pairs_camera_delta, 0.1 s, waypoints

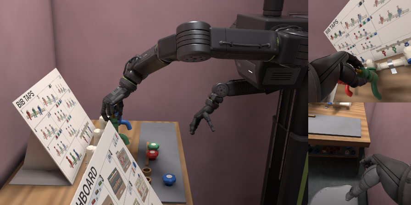R 216 128 1452, 6 97 -23, -89 16 43, 81, tips 13 -10 103, 18 89 104, 3 90 105, -11 90 102, -24 88 86. L -145 54 1132, -2 94 33, 90 -13 43, 24, tips 11 -19 105, 20 -56 105, 5 -55 106, -8 -34 53, -17 -33 48. Camera 570, 3 -94 -33

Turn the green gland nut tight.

R: position x=+0 y=+0 z=+0 rotation rx=+0.1 ry=-0.1 rz=+0.0 | L: position x=+1 y=+0 z=+0 rotation rx=-0.9 ry=+42.5 rz=+14.7 grip=-14 thumb thumb_x=+1 thumb_y=-17 thumb_z=-4 index index_x=-1 index_y=+8 index_z=-2 middle middle_x=+0 middle_y=+8 middle_z=-3 ring ring_x=+0 ring_y=+0 ring_z=-3 little little_x=+0 little_y=+0 little_z=-3
